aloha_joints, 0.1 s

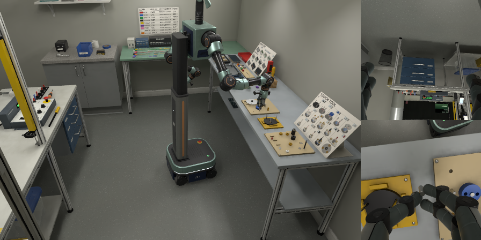R joints 0 43 93 47 -93 -73, 412 -450 958, -2 7 -100, 25 97 6, 0, tips 0 -7 146, 12 11 147, -12 6 146. L joints -41 7 102 1 -111 84, -28 298 848, -76 10 -65, -14 -99 0, 126, tips 0 75 145, 12 -74 147, -12 -74 147. Torso joints 887. Base. Camera -720 -1947 1964, 25 80 -54, 95 -30 -1
[-0.710, 0.130, 1.785, 0.025, -1.939, 1.467, 1.00, 0.000, 0.075, 0.145, 0.012, -0.074, 0.147, -0.012, -0.074, 0.147, 0.001, 0.752, 1.622, 0.822, -1.628, -1.276, 0.00, 0.000, -0.007, 0.146, 0.012, 0.011, 0.147, -0.012, 0.006, 0.146, 0.887, 0.000, 0.000, 0.000]

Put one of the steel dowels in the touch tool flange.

[-0.709, 0.129, 1.785, 0.025, -1.940, 1.467, 1.00, 0.000, 0.075, 0.145, 0.012, -0.074, 0.147, -0.012, -0.074, 0.147, 0.125, 0.774, 1.414, 0.843, -1.605, -1.413, 0.00, 0.000, -0.003, 0.144, 0.012, 0.005, 0.145, -0.012, 0.006, 0.145, 0.887, 0.000, 0.000, 0.000]
